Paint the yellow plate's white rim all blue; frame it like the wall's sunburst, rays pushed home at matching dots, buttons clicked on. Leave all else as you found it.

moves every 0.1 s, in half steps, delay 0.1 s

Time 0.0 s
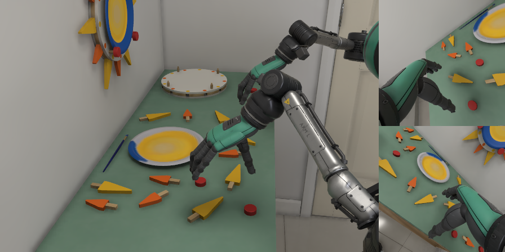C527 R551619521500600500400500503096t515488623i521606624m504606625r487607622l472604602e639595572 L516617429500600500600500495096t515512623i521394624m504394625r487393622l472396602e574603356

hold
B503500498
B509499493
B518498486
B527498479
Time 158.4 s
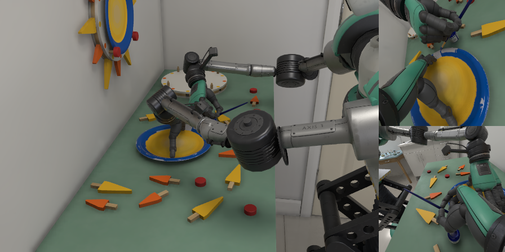C527 R520633524563569465455495411000t518538606i519553608m507545562r490543556l478542551e581610560 L487649511500600500486500401096t515536606i521370607m503369608r487369605l469375583e530595420

R526502440500534500500e575516530
R521500434499536498500e569510526 L499510498498500501500
R515500430499536498500 L499510498
R509500431498534501500 Lt500501499
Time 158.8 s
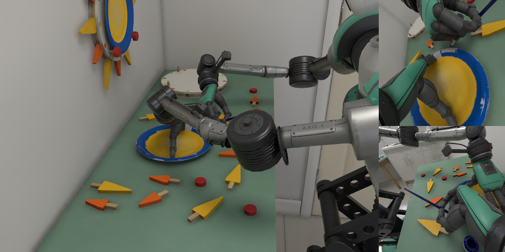C527 R525634513554570453438496422000t518538606i519553608m507545562r490543556l478542551e594613566 L487649511500600500486500401096t515537606i521370607m503369608r487369605l469375583e530595420

R499500453498524501500
R493500486498508501500 Lt499501499m500499501
R492500524499488498500
R490500552499472498500
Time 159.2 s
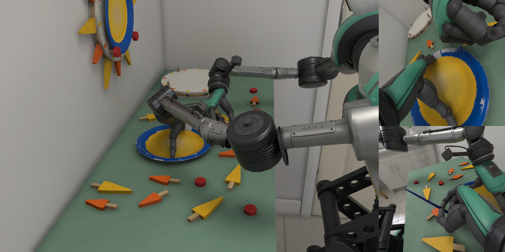C527 R526633503546570445426496433000t518538606i519553608m507545562r490543556l478542551e600615567 L487649511500600500486500401096t515537606i521370607m503369607r487369605l469375583e530596420

R486502567499464498500 Lm501499501
R481502570500462500500 Lt499501498
R475502568500462500500 Lt499502498
R474500555500468500500
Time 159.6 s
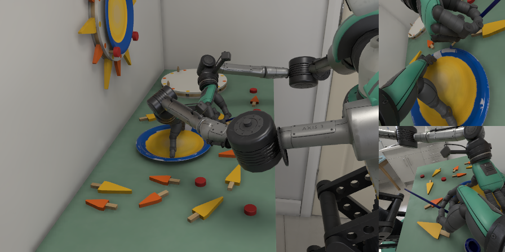C527 R524633515557569456442496419000t518538606i519553608m507545562r490543556l478542551e590613564 L487649511500600501487501401096t515536606i521370607m504369608r487369605l469375583e530596420

R488500512499490498500 Lt500502498m501500500
R507500468500514500500
R518502442500528500500 Lm499500500
R519500439500534500500 Lm499500501
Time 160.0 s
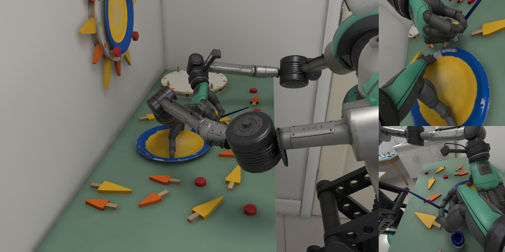C527 R521634519560569460448496415000t518538606i519553608m507545562r490543556l478542551e585612562 L487649511500600501487501401096t515537605i521370607m505369608r487369605l469375583e530596420

R514500438500534500500
R507500441498532501500e550504516
R499502456497524499500 Lm500501501
R492504479 Lt501501498
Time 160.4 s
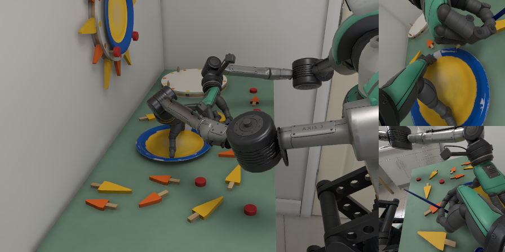C527 R524633506549570448431495428000t518538606i519553608m507545562r490543556l478542551e596615566 L487649511500600501487501401096t514537605i521370607m504369608r487369605l469375583e530596420

R491504513500492500500
R491502545500474500500
R491500563500466500500
R485500565499464498500 Lt502502498m500501502
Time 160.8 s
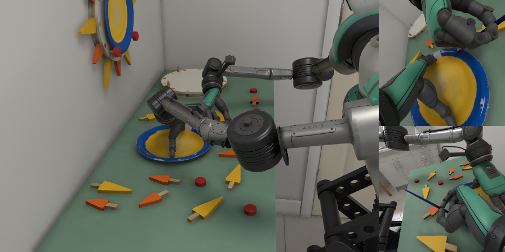C527 R523634507551570449432495426000t518538606i519553608m507545562r490543556l478542551e594614565 L487649511500600501487501401096t514537605i521370607m504369607r487369605l469375583e530595420

R479500562500464500500
R475500554500464500500
R484500535502476499500 Lm500502502
hold
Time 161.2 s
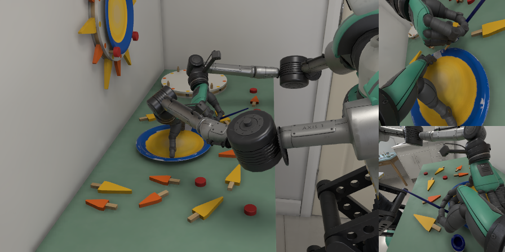C527 R519634520561569462452495412000t518538606i519553608m507545562r490543556l478542551e581611560 L487649511500600501487501401096t515537605i521370607m504369608r487369605l469375583e530595420

hold
hold
Lt501502498
R498490501
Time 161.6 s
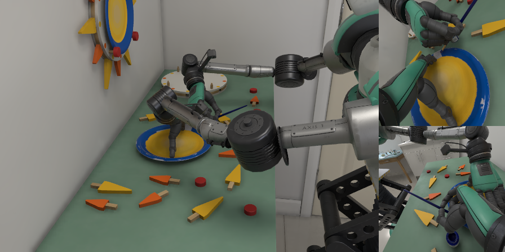C527 R519634522563569466456496410000t518538606i519553608m507545562r490543556l478542551e579610559 L487649511500600501486501401096t515537605i521370607m504369608r487369605l469375583e530595420

R501472502499502498500
R501460502496506495500 L501502497
R498462501489512487500 L501492497
R495468503484516481500 L499486498497494499500
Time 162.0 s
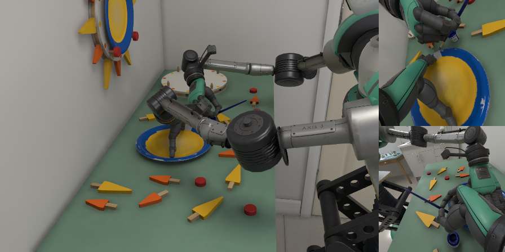C527 R519629522564568464455495411000t518538606i519553608m507545562r490543556l478542551e579609560 L487649511500600501486501401096t515537605i521370607m504369608r487369605l469375583e530595420

R495472504480520478500 L498486501500480500500t500501499e489488478
R498474505478522477500 L497490504500468500500t500500501m500499499
R499474507478524477500 L498496501500462500500t500499501
R498474510476524478500 L497498504500462500500
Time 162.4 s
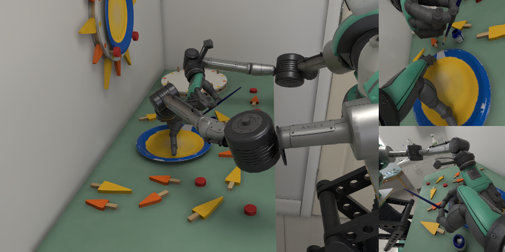C527 R518623522566554448443492418000t518538606i519553608m507545562r490543556l478542551e580610560 L487647511500600500498500400096t515537605i521370607m504371610r487369605l469375583e528594417

R500476513477522480500 L498500501500464500500
R501478515475522481500 L497500504502464499500
R501480515475522481500 L499500503500462500500
R502484517475524481500e535512512 L498500501500462500500
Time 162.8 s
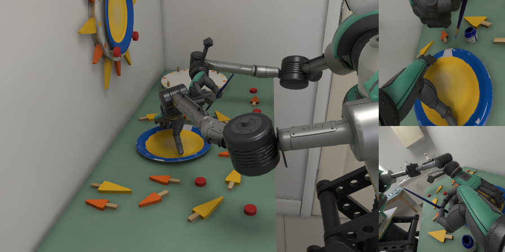C527 R518617524563535431429488430000t518538606i519553608m507545562r490543556l478542551e585612562 L486647512500600500524500403096t516537606i521370607m504370609r487369605l469375583e527593412

R500486518475524481500e537510513 L496498502500464500500
R501488520476524478500 L496506502500472500500
R500490518476522478500 L501520502500484500500
R501494520477522480500 L502524499500504500500
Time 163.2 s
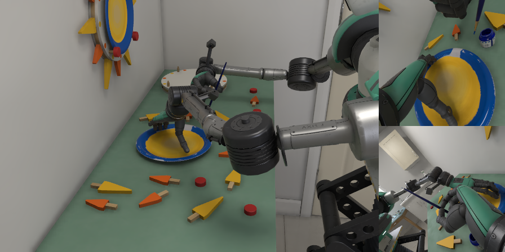C527 R518613527554513417418488445000t518538606i519553608m507545562r490543556l478542551e592615564 L485647512500600500547500412096t516537606i521370607m504370609r487369605l469375583e527591411

R503496519478520482500 L502516499500522500500
R503498519481516485500e533520495 L499510498499528498500
R503500514486512489500e522522491 Lt499500501m502501501
R500500509492508493500e513516491
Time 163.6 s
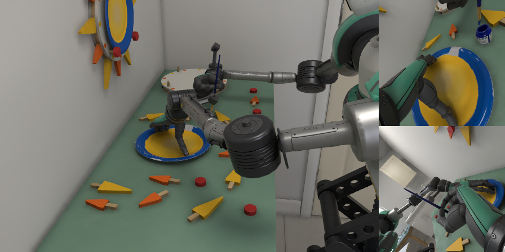C527 R518611530542494410410492458000t518538606i519553608m507545562r490543556l478542551e600618564 L485649512499600501539501408096t516537606i521370607m502369608r487369605l469375583e527593412

R499500503496504495500
Lt498499501m503500501
hold
hold
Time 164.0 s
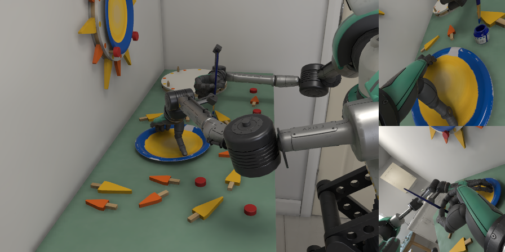C527 R518611531539489408408493462000t518538606i519553608m507545562r490543556l478542551e602620563 L485649512500600501537501407096t516537606i521370607m504369608r487369605l469375583e527593412

Lm501501501
hold
R498502501 L501510497497504499500t498499501
R498510501502500499500 L501510497497516499500m500501502
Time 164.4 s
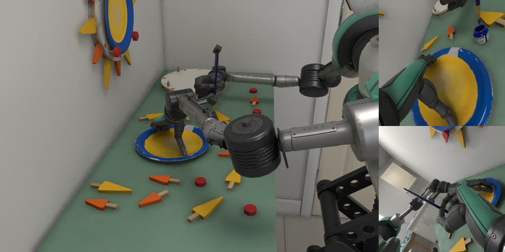C527 R518611531539489409408493462000t518538606i519553608m507545562r490543556l478542551e602620563 L485649512500600501537501407096t515537606i521370607m505369608r487369605l469375583e527593412

R499520503 L503510496499528498500
R499532503 L503510496499534498500t498499500
R499538503 L505510496499536498500m501502502
R497540504 L505510496497538499500
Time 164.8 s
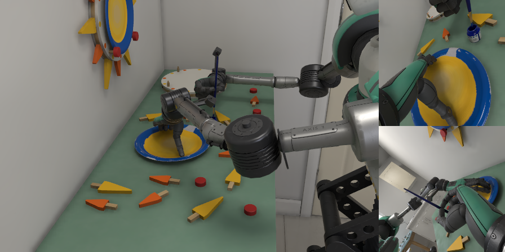C527 R518615532539490408408494462000t518538606i519553608m507545562r490543556l478542551e601621562 L486649512500600501523501403096t515536606i521370607m504369608r487369605l469375583e528594413

R497536504 L505510497497538499500
R499524503 L505510497499538498500m502502501
L505512497499538498500
L505512496497538499500t500500501e508492539
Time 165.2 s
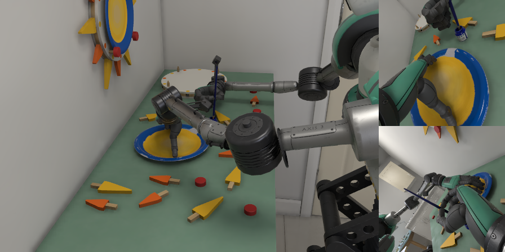C527 R517622532539490408408494462000t518538606i519553608m507545562r490543556l478542551e600622561 L486649512500600501499501400096t514536606i521370607m503370608r487369605l469375583e529595418

R498496501 L505510496497536499500t500500501e509484540
R499476498 L503510496497526499500m502500501e506488530
R500454496 Le505496515
R499446494503498501500 Lt498500500
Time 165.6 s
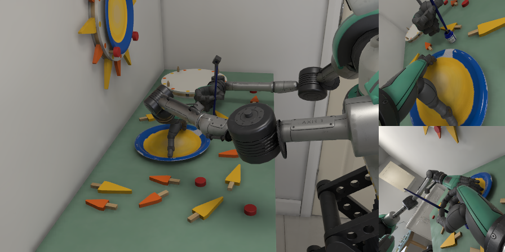C527 R517620532539490408408494462000t518538606i519553608m507545562r490543556l478542551e600622561 L487649512500600500478500402096t516536606i521370607m504371608r487369605l469375583e530593424

R498450492506494504500
R495470489511488508500 Lm503499501
R492490484516482514500
R489504483520476519500
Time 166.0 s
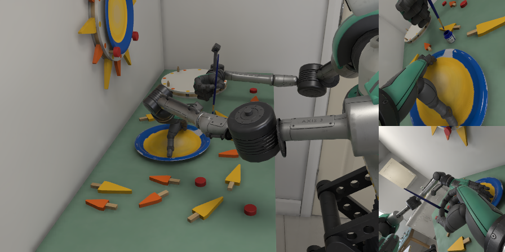C527 R518611530543495410410493458000t518538606i519553608m507545562r490543556l478542551e599620563 L487649512500600500477500403096t516536606i521370607m504371608r487369605l469375583e530593424

R491508482522474523500
R491512482524474522500
R493516481525476519500 Lt498501500m502498501
R493520481524476517500
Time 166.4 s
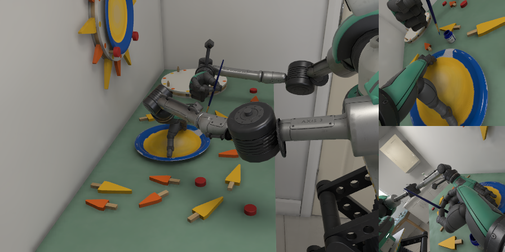C527 R516613527557515419420488442000t518538606i519553608m507545562r490543556l478542551e589616561 L487649512500600500477500403096t516536606i521370607m504370608r487369605l469375583e530593424

R494524483525474519500 Lt497501499m502498500
R495526485525474519500
R496526487523474520500
R497528488523474520500e471478492
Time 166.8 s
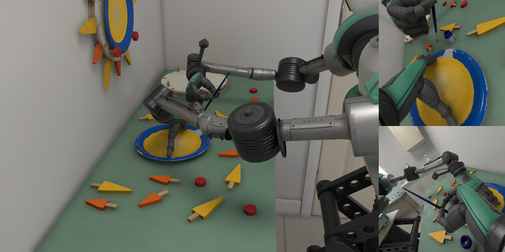C527 R516619524566535434432490427000t518538606i519553608m507545562r490543556l478542551e580612558 L487649512500600501477501403096t515537606i521370607m504370609r487369605l469375583e530593424

R497530490522474523500e474474497 Lt497500500m502498500
R497530495521476525500e480474501
R497530495519476524500e483478497
R496530497518478523500e487480500
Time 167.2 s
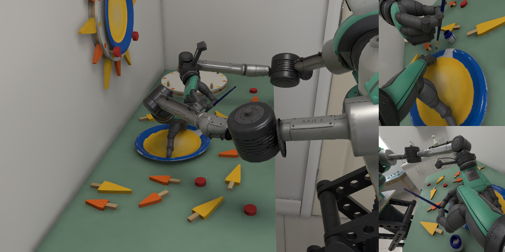C527 R516625523570554453448493415000t518538606i519553608m507545562r490543556l478542551e575608557 L487649511500600500477500403096t514537606i521370607m504370608r487369605l469375583e530592424

R497526499514480520500e488482503
R496520502512486514500 Lt498500499m502498499
R498512501507490510500
R498506501 Lt499500499
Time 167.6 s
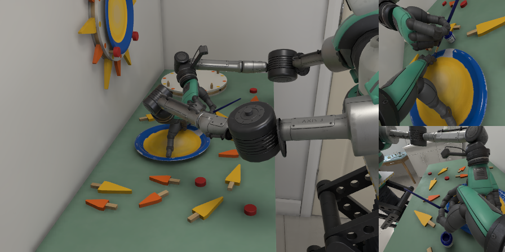C527 R515631523567568469461496408000t518538606i519553608m507545562r490543556l478542551e572604557 L487649511500600500477500403096t513536606i521370607m504370608r487369605l469375583e530592424

Lt500500499m502498500
hold
Lt501501499
hold
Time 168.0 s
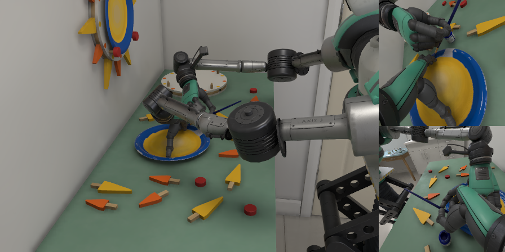C527 R515632523566570471463496407000t518538606i519553608m507545562r490543556l478542551e572604557 L487649511500600500477500403096t513536605i521370607m504369608r487369605l469375583e530593424

R502502499500504500500 Lt502501499
R504506498499508498500 Lt502502499m501498501
R506510499501510497500
R504514500
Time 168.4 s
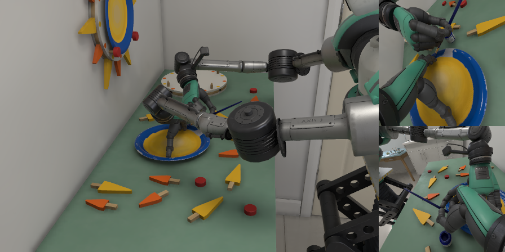C527 R515632523565569469461497408000t518538606i519553608m507545562r490543556l478542551e573605558 L487649511500600500477500403096t514536605i521370607m505369608r487369605l469375583e530592424

R508514489499510498500 Lt501502498
R514510469500522500500
R519504453500532500500
R517502445500536500500 Lt501502498
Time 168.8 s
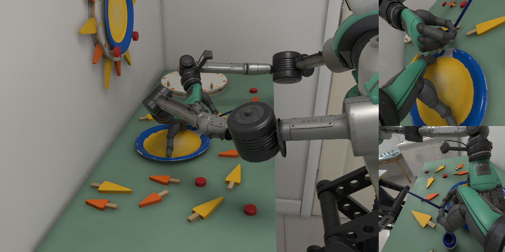C527 R517635520563569464453497412000t518538606i519553608m507545562r490543556l478542551e578608560 L487649511500600501477501403096t514536605i521370607m505370609r487369605l469375583e530593424

R512502443498536501500 Lm501498499
R508502443500536500500e554506525 Lt502503498m501498499
R505500442497536499500
R500500440497536499500
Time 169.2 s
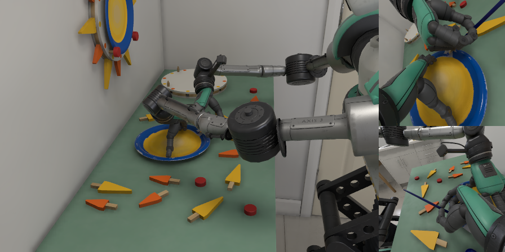C527 R519635508552569450433497426000t518538606i519553608m507545562r490543556l478542551e590611566 L487649511500600501477501403096t514537605i521370607m504370608r487369605l469375583e530593424

R501498457498526501500 Lt501503497
R505496488500510500500
R508496521500492500500
R504500540499478498500
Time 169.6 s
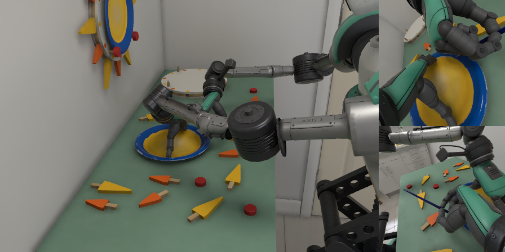C527 R520634499543569442421497439000t518538606i519553608m507545562r490543556l478542551e597611568 L487649511500600500477500403096t515537605i521370607m504370608r487369605l469375583e531592425

R500500549499472498500 Lt500502498
R496502551500470500500
R493500550500470500500
R492500551500470500500 Lt501502498
